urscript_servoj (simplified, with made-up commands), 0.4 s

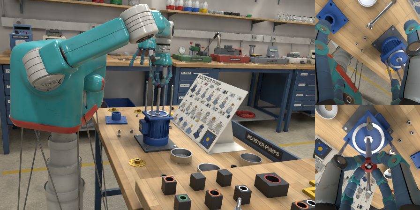R joints 121 24 -84 84 119 -85 -31, 393 47 270, 0 0 -100, -40 92 0, 19, tips 0 -14 123, 16 0 123, 0 18 123, -15 0 123. L joints 126 78 -87 127 -52 88 96, 315 217 316, 0 -1 -100, 92 39 -1, 126, tips 0 73 123, 73 0 123, 0 -73 123, -73 0 123. Torso joints 350. Base. Camera 442 -1094 498, -4 96 -27, 100 7 7
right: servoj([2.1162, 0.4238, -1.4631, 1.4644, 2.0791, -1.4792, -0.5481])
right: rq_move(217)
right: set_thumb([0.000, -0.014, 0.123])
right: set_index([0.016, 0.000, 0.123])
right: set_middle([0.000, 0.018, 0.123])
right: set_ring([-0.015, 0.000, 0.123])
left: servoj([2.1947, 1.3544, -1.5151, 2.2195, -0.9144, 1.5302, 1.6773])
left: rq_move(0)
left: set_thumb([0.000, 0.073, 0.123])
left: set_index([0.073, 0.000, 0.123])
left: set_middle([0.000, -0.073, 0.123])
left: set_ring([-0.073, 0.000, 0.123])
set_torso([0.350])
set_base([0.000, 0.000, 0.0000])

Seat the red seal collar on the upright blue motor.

right: servoj([2.1015, 0.4185, -1.4863, 1.4864, 2.0665, -1.4433, -0.5377])
right: rq_move(248)
right: set_thumb([0.001, 0.000, 0.116])
right: set_index([-0.011, 0.005, 0.106])
right: set_middle([0.004, -0.011, 0.104])
right: set_ring([0.004, 0.005, 0.112])
left: servoj([2.1924, 1.3547, -1.5163, 2.2213, -0.9166, 1.5278, 1.6772])
set_torso([0.351])
set_base([0.000, 0.000, 0.0007])
